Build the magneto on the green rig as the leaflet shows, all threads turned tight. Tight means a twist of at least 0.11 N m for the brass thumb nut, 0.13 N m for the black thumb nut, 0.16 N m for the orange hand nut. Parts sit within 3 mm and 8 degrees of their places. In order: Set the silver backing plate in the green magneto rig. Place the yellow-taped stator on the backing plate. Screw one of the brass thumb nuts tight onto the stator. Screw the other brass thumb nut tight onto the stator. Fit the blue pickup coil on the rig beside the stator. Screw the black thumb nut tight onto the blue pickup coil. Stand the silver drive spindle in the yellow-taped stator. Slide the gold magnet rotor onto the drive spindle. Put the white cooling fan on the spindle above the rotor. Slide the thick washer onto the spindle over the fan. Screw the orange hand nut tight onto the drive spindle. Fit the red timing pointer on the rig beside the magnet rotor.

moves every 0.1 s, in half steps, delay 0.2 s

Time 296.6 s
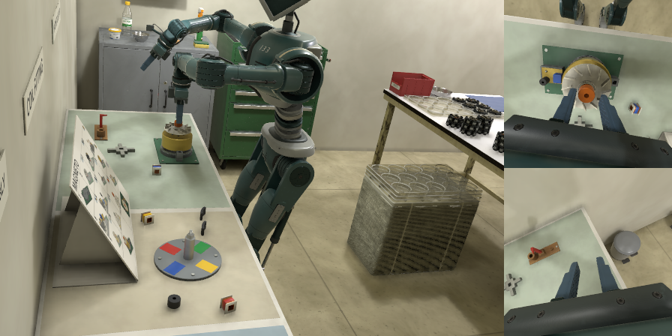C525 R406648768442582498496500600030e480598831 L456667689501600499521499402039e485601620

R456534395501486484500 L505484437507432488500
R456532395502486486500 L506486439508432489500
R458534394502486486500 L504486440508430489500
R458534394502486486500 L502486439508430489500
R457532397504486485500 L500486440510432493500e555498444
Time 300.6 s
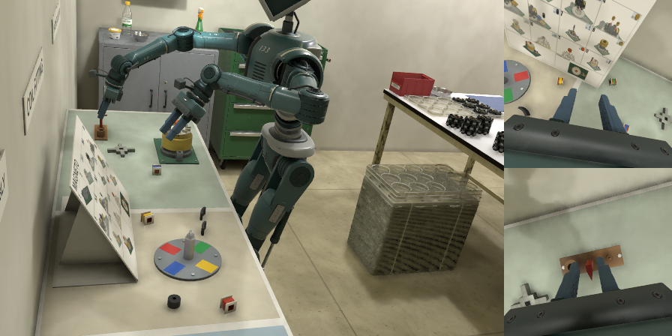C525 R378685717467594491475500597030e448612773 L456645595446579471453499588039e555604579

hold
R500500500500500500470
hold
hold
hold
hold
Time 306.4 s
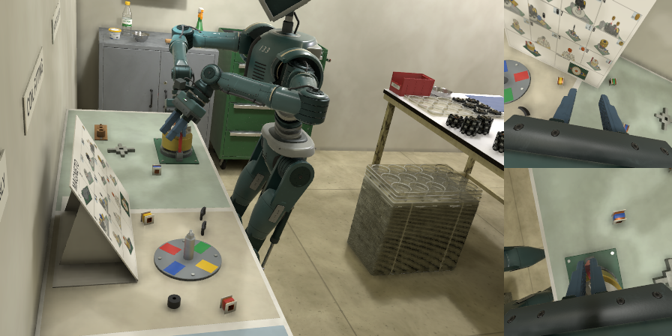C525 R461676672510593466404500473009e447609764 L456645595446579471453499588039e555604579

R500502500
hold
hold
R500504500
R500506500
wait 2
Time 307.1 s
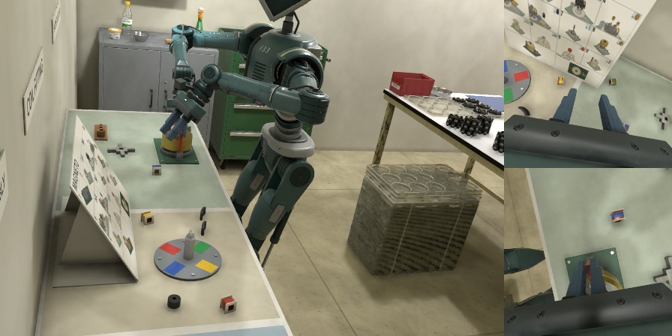C525 R461676672509594466403500475009e447609763 L456645595446579471453499588039e555604579

hold
hold
R500512500
R500522500
R500522500
R499514498
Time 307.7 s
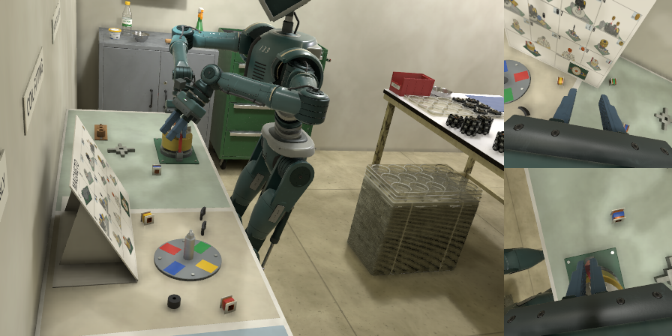C525 R461679672508594466403500475009e447610763 L456645595446579471453499588039e555604579

R499508498
hold
hold
R500500500500500500540
R500500500500500500540
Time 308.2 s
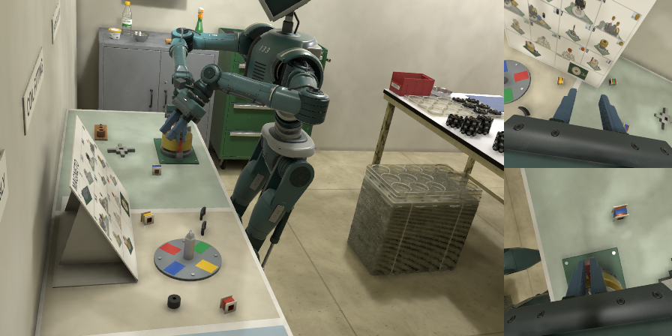C525 R461682672509594466403500475009e448611763 L456645595446579471453499588039e555604579

R500500500500500500540
R500500500500500500535
hold
hold
hold
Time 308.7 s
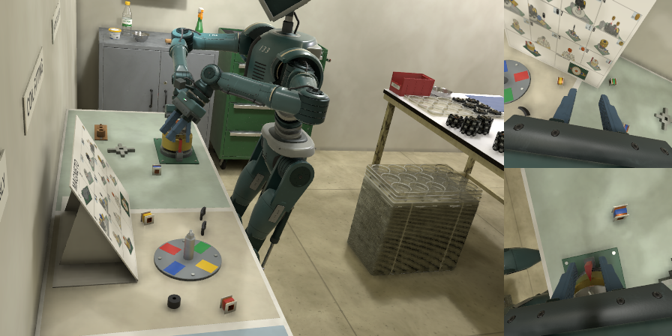C525 R461682672509594466403500475048e447611763 L456645595446579471453499588039e555604579

hold
R500496500
R499480503
R498458505
R498428505
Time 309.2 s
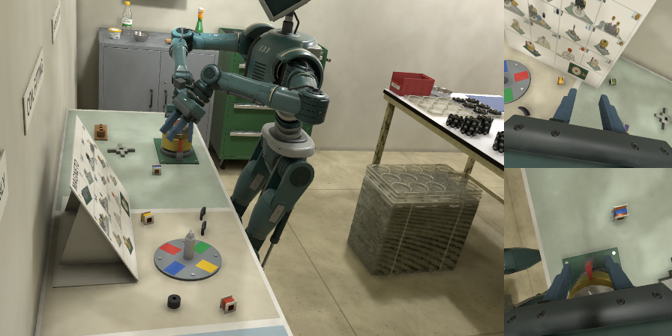C525 R461680672509594466403500475056e447610763 L456645595446579471453499588039e555604579

R494410512500504500500
R480416541496520500500
R464436573493538499500e508458594
R450458599490552498500e518470620
R444474609491558500500e529484628
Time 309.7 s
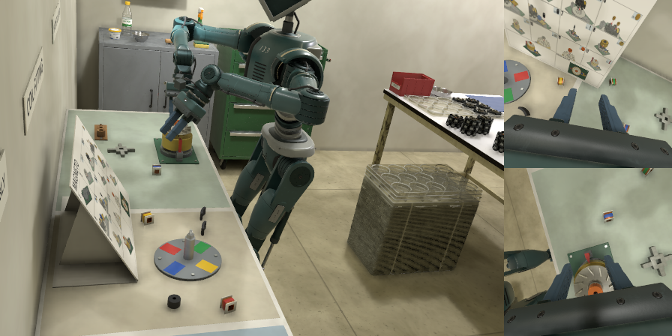C525 R457660681503593463401499489056e448600776 L456645595446579471453499588039e555604579

R442484615492560502500e539494623
R440486615492560502500e549496616
R440486615490560503500
R440486615491560504500
R439484618494560505500
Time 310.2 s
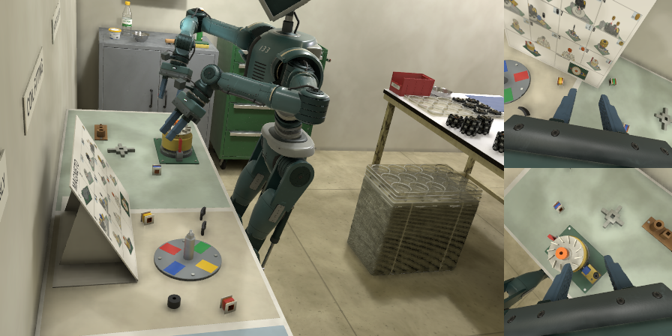C525 R441654711480589458410500543056e459598809 L456646595446579471453499588039e555604579

R440482620495560507500
R440484620495562507500
R440484620495562509500e565504557
R441484622495560509500e560504546 Le501494502
R443482621496560511500
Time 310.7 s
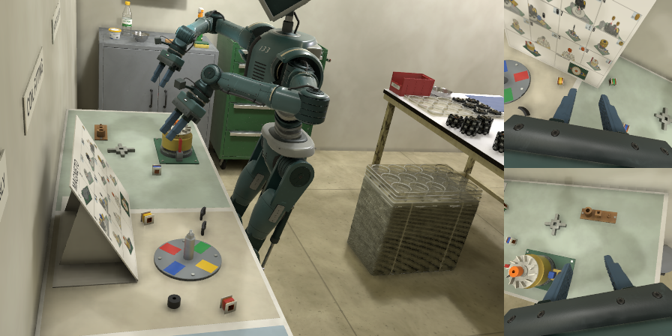C525 R425650744454584471447500585056e477600829 L456645595446579471453499588039e555605579

R447486615500556509500
R452488603499550507500
R462488583499540507500
R475492559501528506500
R487496528502514504500
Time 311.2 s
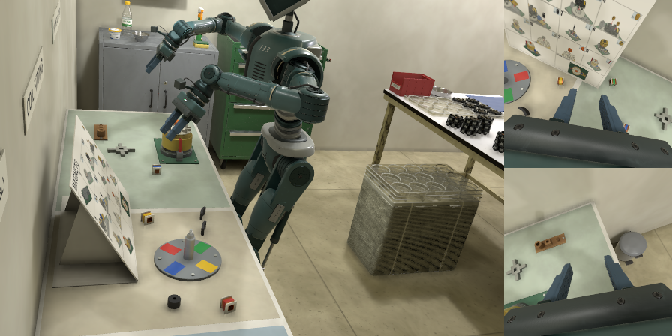C525 R411646772440580495493501600056e488603836 L456645595446579471453499588039e555603579

R495498509
R500500500
hold
hold
hold
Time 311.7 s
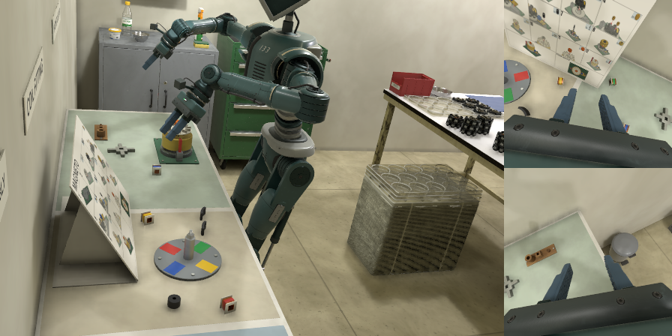C525 R410646776438579500499500600056e489603837 L456645595446579471453499588039e555603579

hold
hold
hold
hold
hold
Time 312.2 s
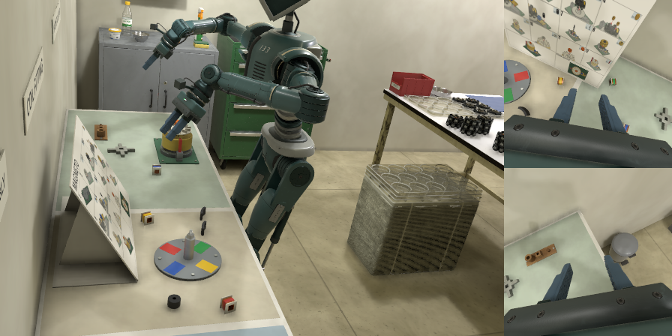C525 R410646776438579500499500600056e489603837 L456645595446579471453499588039e555603579

done
